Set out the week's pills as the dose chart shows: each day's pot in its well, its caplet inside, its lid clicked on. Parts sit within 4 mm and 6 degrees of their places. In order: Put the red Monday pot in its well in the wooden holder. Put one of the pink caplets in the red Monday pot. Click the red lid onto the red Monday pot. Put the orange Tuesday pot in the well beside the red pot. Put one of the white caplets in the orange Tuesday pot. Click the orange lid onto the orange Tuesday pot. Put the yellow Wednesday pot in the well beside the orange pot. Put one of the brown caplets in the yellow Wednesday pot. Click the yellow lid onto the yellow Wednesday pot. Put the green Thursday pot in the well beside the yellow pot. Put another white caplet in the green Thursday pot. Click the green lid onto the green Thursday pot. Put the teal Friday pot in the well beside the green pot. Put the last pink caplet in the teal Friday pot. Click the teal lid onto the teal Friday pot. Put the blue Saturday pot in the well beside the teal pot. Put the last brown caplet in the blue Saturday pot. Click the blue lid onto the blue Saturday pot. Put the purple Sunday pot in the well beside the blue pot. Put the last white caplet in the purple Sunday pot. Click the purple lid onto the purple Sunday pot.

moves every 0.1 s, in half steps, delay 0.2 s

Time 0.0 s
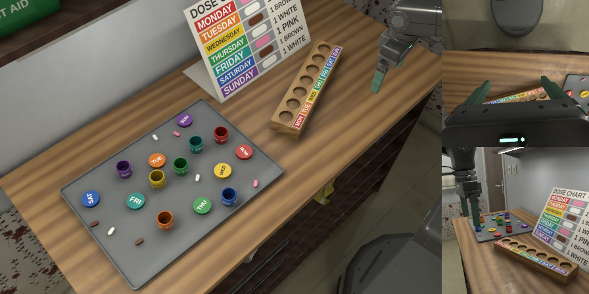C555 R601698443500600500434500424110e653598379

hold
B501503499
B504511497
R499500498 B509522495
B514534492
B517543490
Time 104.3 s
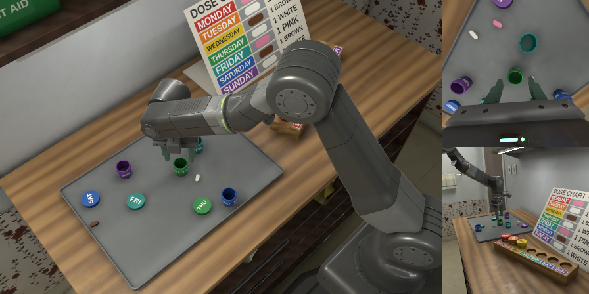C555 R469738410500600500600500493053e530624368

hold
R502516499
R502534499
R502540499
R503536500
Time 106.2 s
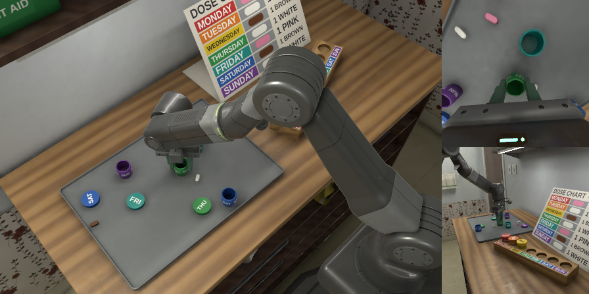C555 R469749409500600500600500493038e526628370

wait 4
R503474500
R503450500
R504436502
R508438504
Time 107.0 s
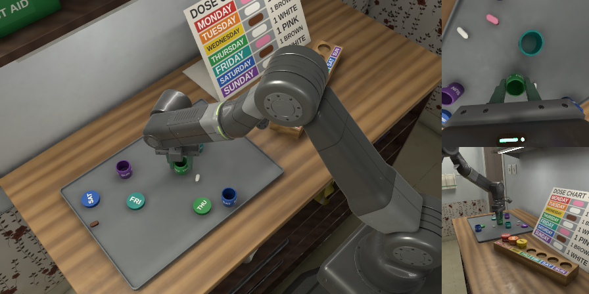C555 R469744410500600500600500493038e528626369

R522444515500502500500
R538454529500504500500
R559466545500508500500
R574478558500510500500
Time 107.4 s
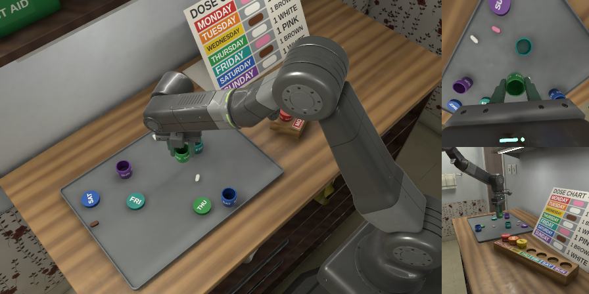C555 R474731414500600500600500491038e535620368

R583488567500510500500
R588494568500510500500
R589498570500512500500
R589498570502512499500
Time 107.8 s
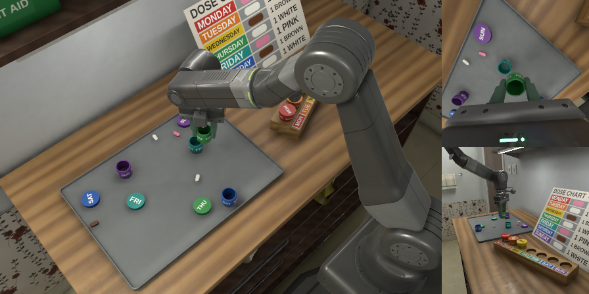C555 R492729428499600499599501484038e544616374

R588500568502510499500
R588500568502510499500
R588498568500512500500
R588498568500512500500
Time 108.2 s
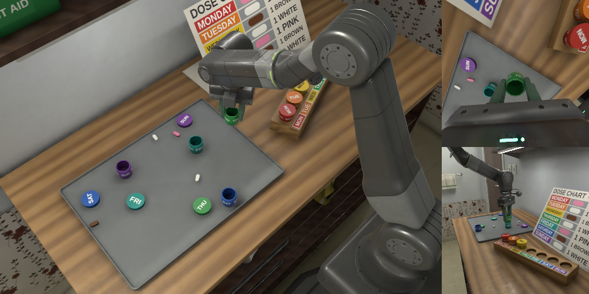C555 R508729442500600500597500476038e552615381

R588498568502512499500
R588500568502512499500
R588498568502510499500
R586498570500510500500
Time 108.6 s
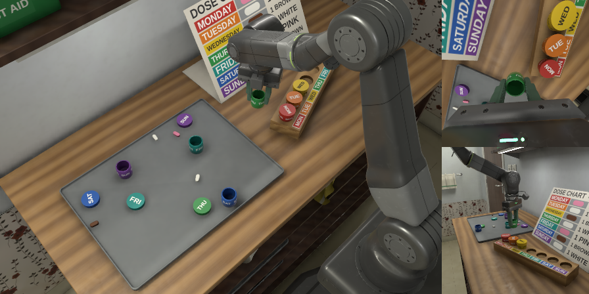C555 R527729457499600500595501468038e559616389

R585498568500512500500
R586500567502512499500
R584500564502510499500
R580502562500510500500
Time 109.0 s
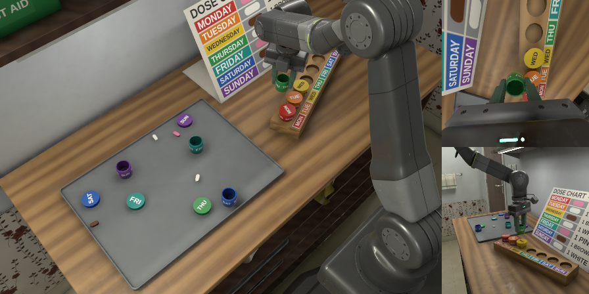C555 R545729472499600500592501460038e566618398

R568508553500510500500
R554516542502508499500
R534522527
R518528514502502499500
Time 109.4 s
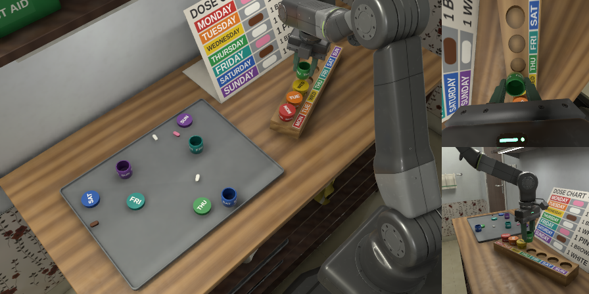C555 R560731484499600500589500454038e572622407

R508528504
R503526498
R500514497
hold
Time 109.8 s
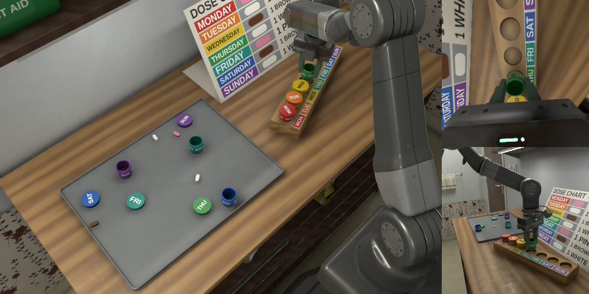C555 R563738486500600500588500453038e572625410

hold
R500498497
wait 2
R499498496
R496498495
hold
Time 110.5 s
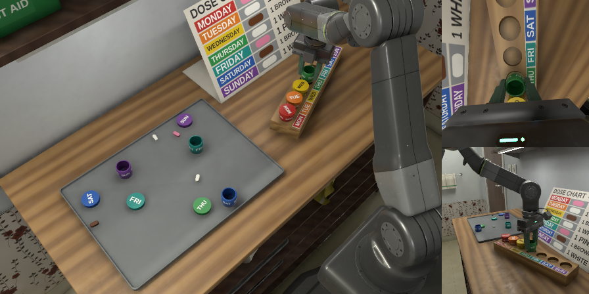C555 R563738486500600500588500453038e572626410

hold
hold
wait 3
R500508497
R502516499
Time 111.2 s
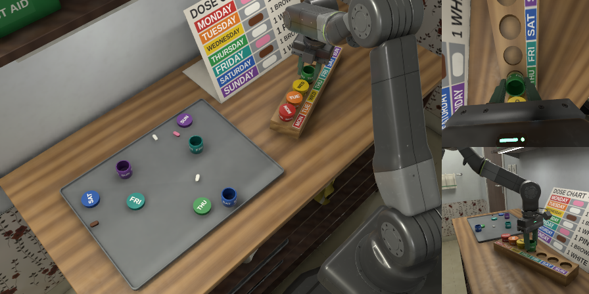C555 R562738486500600500588500453038e572626410

R500520500
R499518498
R500512497
R500502497
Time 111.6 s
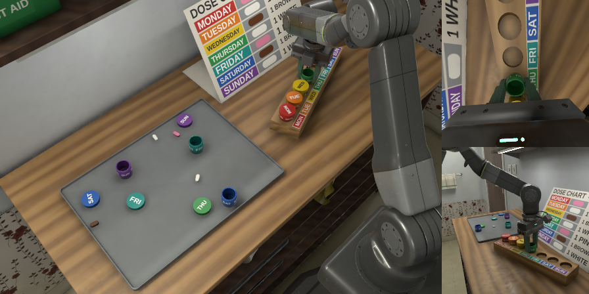C555 R562743486500600500588500453038e571627412

hold
hold
R500500497500500500513
hold
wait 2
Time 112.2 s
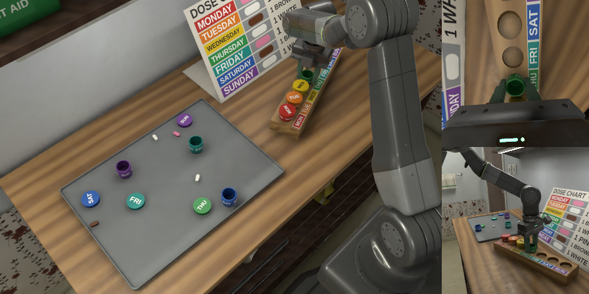C555 R562743486500600500588500453050e571628412

hold
hold
R500478497
R500456497
R496448495
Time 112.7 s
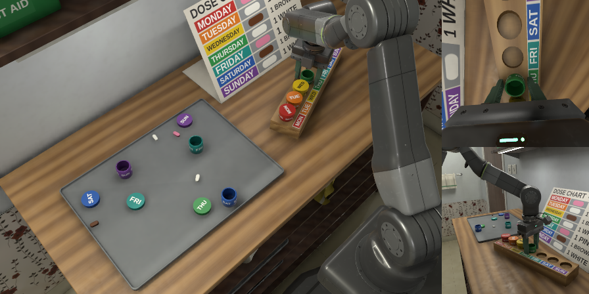C555 R562742486500600500588500453051e571627412

R490456487
R475464471500496500500
R458470454500494500500
R440478440500494500500
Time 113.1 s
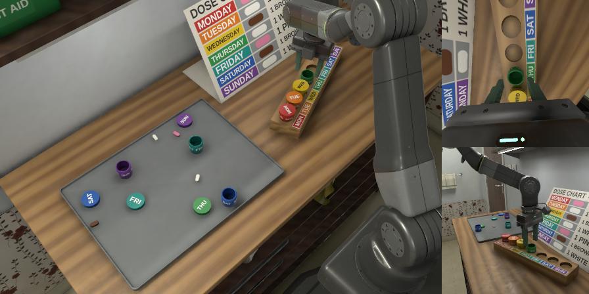C555 R558731482500600500589500455051e572622406

R431488429500492500500
R426496423500492500500
R424496420500492500472
R422498421498492501500
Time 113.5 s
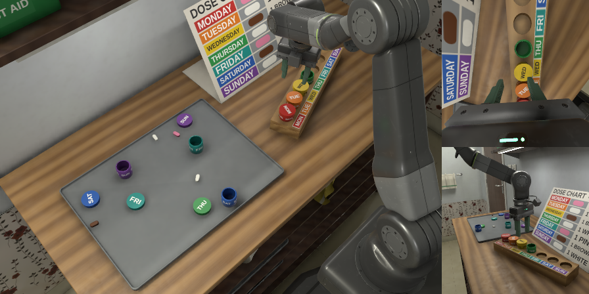C555 R546729469500600500591500459051e567617396

R424498420498492501500
R425500422500492500500
R425498422500490500500
R423500423498490501500
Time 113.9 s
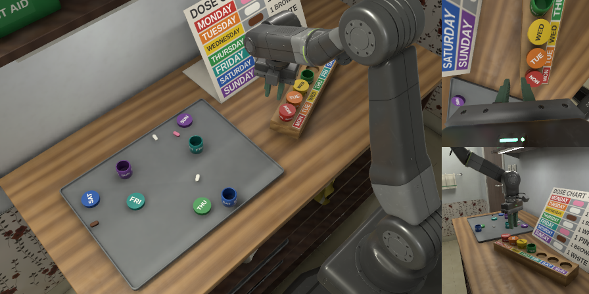C555 R529729453500600500593500465023e561614386

R423498423498492501500
R425498422500492500500
R425498422500492500500
R425500422498492501500
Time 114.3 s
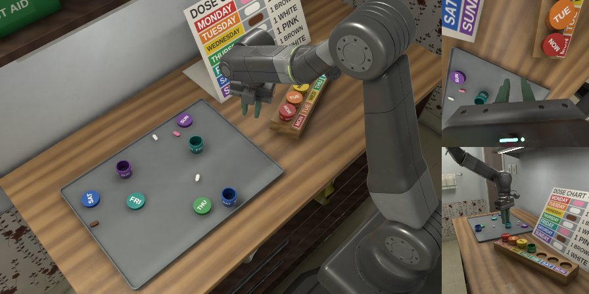C555 R510729434500600500596500472023e555612378

R425500424498492501500
R428500425498490501500
R428502425498490501500
R431506429500492503500
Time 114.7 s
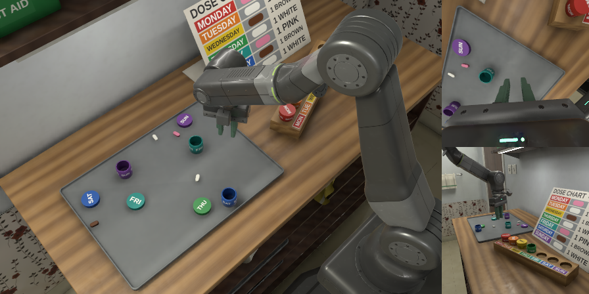C555 R496729420500600500597500477023e548613370

R438512434501494502500
R449522446500494500500
R462530459
R479528476498498501500
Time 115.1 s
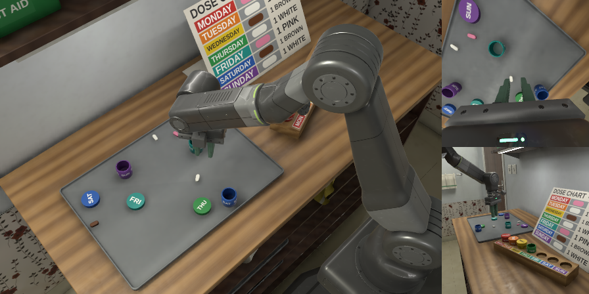C555 R482733406500600500598500482023e541615364

R491524489
R499512496
R502504499
hold
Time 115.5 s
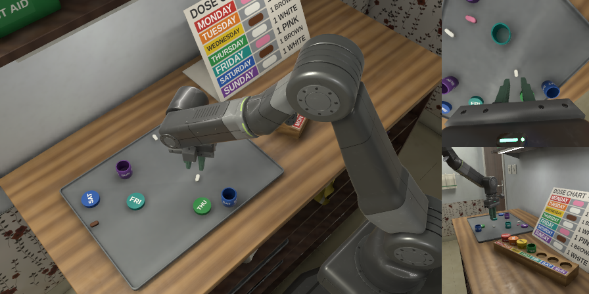C555 R479738403500600500599500483023e537618364

hold
hold
hold
R504498502
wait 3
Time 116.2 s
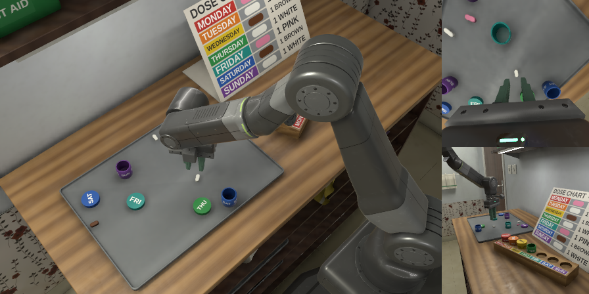C555 R479738403500600500599500483023e537618364

R506520498
R509542498
R506552501
R503548500
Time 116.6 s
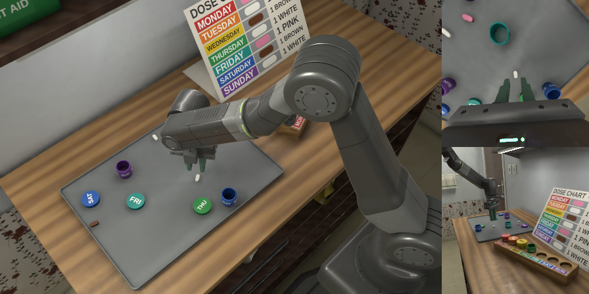C555 R480742403500600500599500483023e535619365

R503540498
R503528498
R503512500
hold
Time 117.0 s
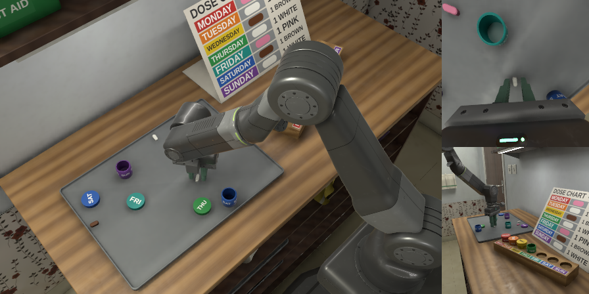C555 R480751403500600500599500483023e530623367

hold
R502498499500500500477
hold
hold
hold
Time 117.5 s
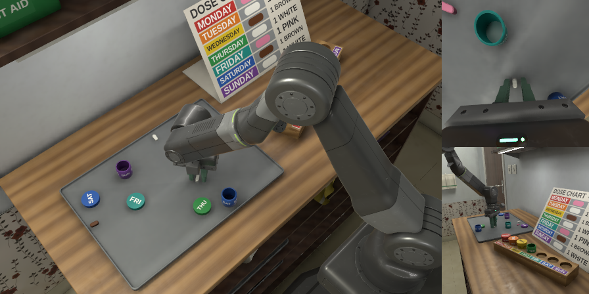C555 R480752403500600500599500483023e530624367

hold
hold
hold
hold
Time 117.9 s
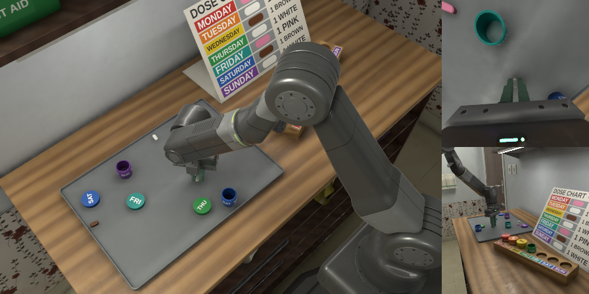C555 R480752403500600500599500483009e530624367

R503474500
R503448500
R504430502
R509426508
R521432519500502500500
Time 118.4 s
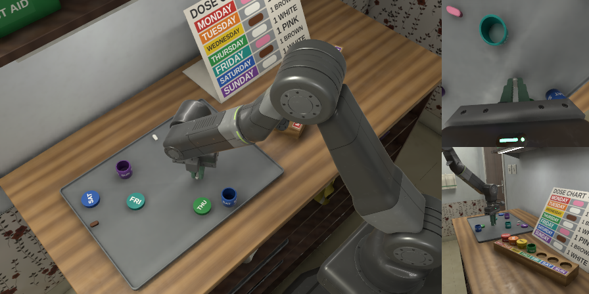C555 R480743403500600500599500483009e535619365

R536444533500504500500
R555462553500506500500
R569474568500508500500
R578486576500508500500
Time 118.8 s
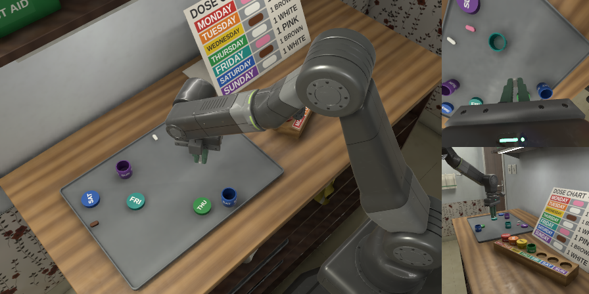C555 R487731410500600500598500481009e544614366

R581494579502508499500
R582500581502510499500
R582500578500510500500
R582498578500508500500
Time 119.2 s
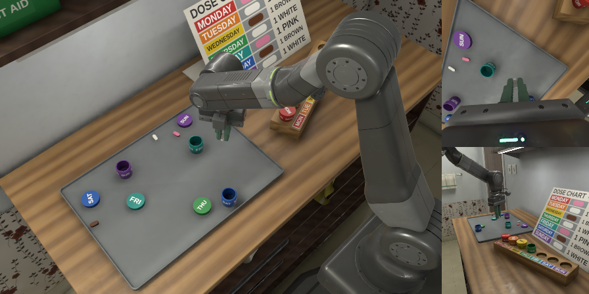C555 R504729427500600500597500474009e552612373

R582498581502508499500
R582500581502510499500
R581500579502510499500
R581498579502508499500
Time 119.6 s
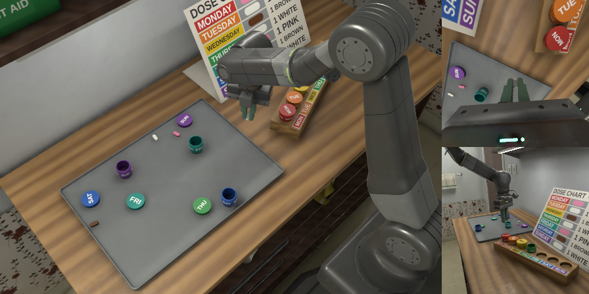C555 R521730444500600499595500468009e558613382

R581498579502508499500
R581498579500510500500
R581498579500510500500
R579498577502508499500
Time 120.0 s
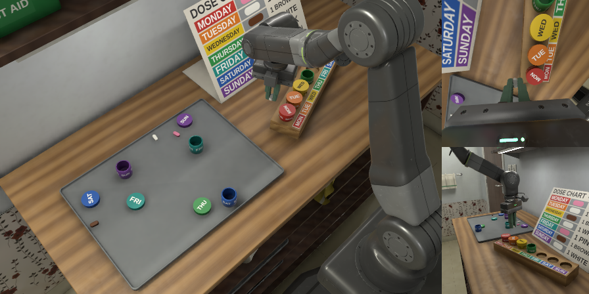C555 R536729459500600499593500463009e564615392

R578500576502508499500
R573504570502508499500
R564510561500508500500
R549516545
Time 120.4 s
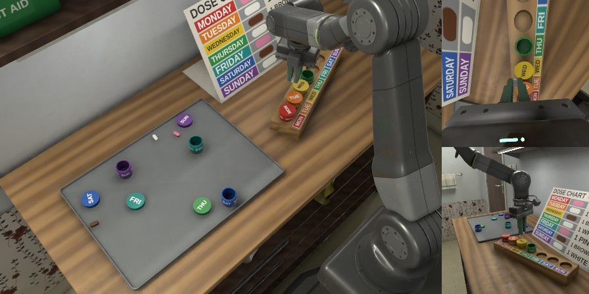C555 R553730476500600499590500457009e570620403

R532522531502504499500
R517524515
R505522503
R500514497
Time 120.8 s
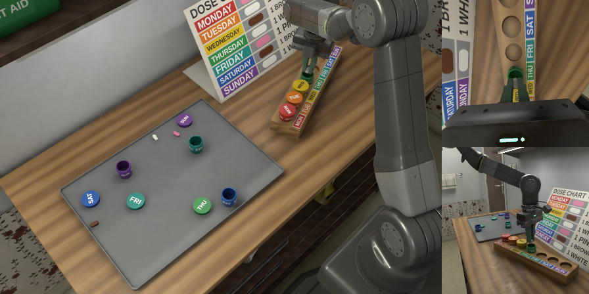C555 R562734486500600499588500453009e572625409

hold
hold
hold
hold
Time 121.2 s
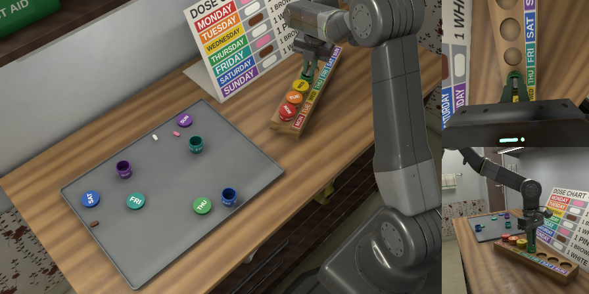C555 R562736486500600500588500453009e572625410

hold
R499498496
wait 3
R499498496501500502510
R499498496501500502508
R500498497500500500500
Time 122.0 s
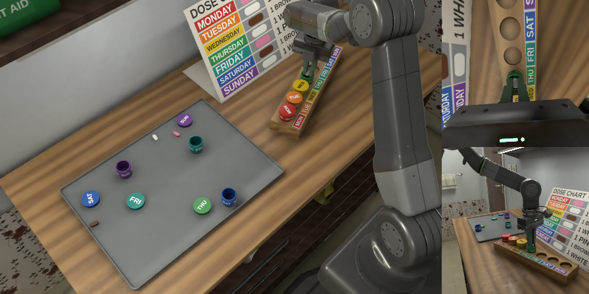C555 R562737486500600500588500453009e572625410

hold
hold
hold
hold
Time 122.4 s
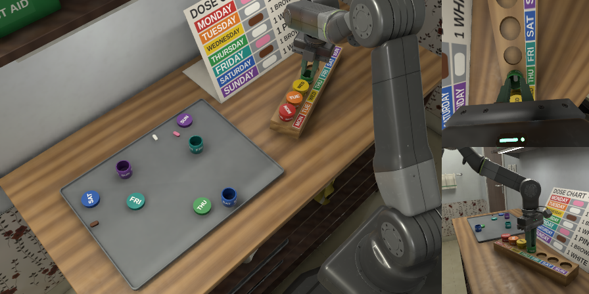C555 R562737486500600500588500453017e572625410

hold
R495482494
R490468485500498500500
R474464464500494500500
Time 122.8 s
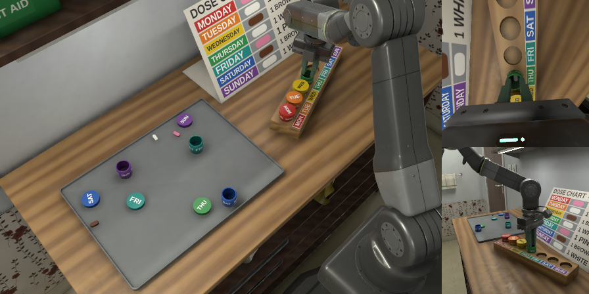C555 R562734485500600500588500453017e572624409

R459472445500492500500
R446480428500490500500
R440490418500490500540
R435496411500488500540
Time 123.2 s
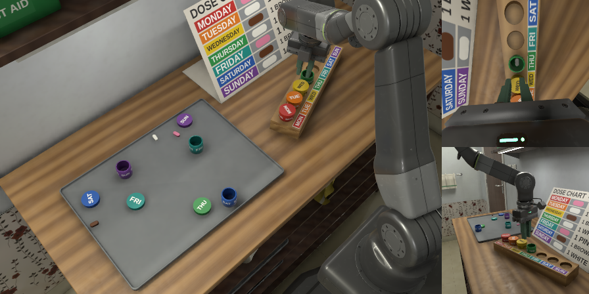C555 R552729473500600500591500459017e570618400

R434498410500488500540
R434498410500488500540
R435498411498488501540
R435498411498488501526
